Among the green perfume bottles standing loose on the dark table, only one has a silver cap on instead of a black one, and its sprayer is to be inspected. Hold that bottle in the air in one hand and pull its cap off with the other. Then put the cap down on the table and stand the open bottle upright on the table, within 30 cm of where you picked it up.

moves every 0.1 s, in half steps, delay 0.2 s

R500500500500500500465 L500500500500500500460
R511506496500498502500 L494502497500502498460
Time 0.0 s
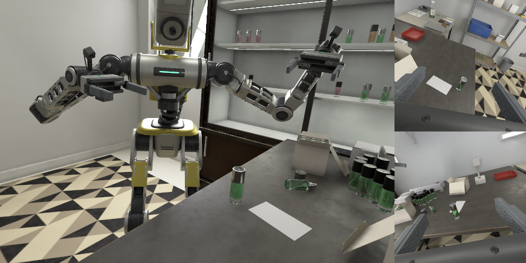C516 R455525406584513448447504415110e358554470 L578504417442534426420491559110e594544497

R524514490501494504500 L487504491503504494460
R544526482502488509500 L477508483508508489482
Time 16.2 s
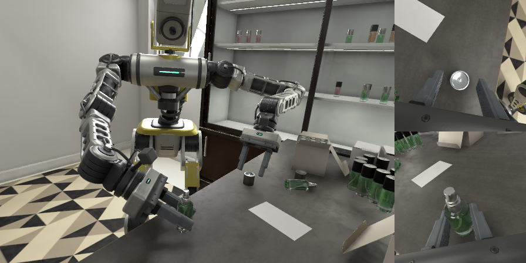C516 R500581351588547491490501401031e427542422 L543575410470586459419500559056e600525492

L524430533
R500500500498500500534 L521442529
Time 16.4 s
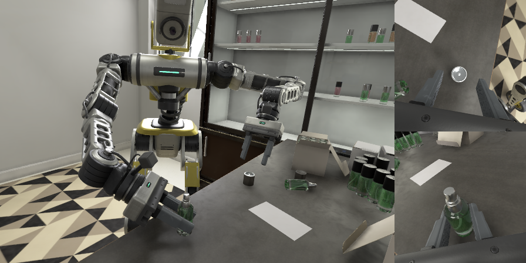C516 R500582351588547491490501401031e428541422 L546567413470586459419500559056e601518497

L514458521
L509472514
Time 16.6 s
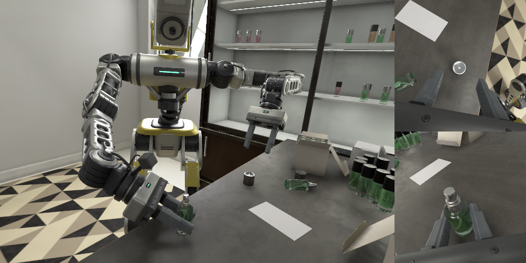C516 R500582351588546491490500401058e428542422 L548559417470586458419500559056e601513501

L505486505
hold
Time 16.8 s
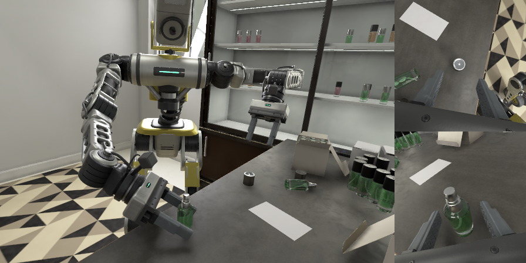C516 R500582351588546491490500401065e428542422 L549557418470586459419500559056e601510504

L500500500
hold
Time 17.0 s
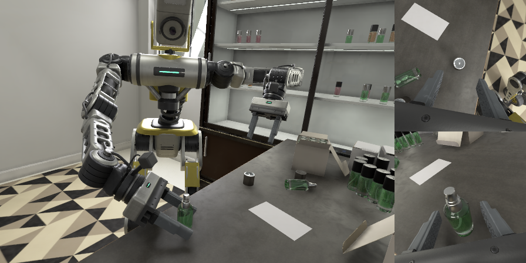C516 R500582351588546491490500401065e428542422 L549556418470586459419500559056e601510504

hold
hold
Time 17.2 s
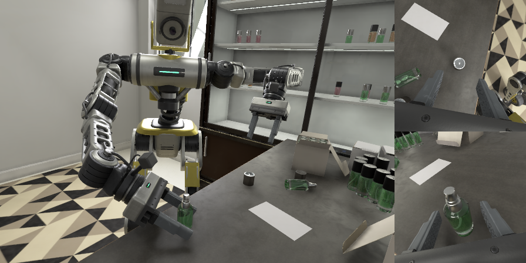C516 R500582351588546491490500401065e428542422 L549556418470586459419500559056e601510504

R488494500
R475486503
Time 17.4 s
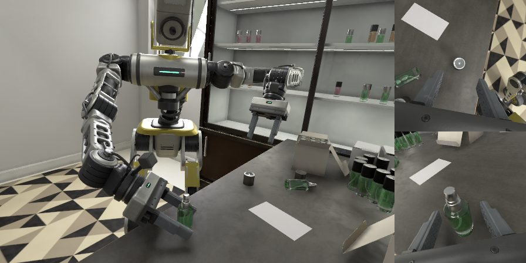C516 R500582351588546491490500401065e428542422 L549556418470586459419500559056e601510504

R458478504
R448468506
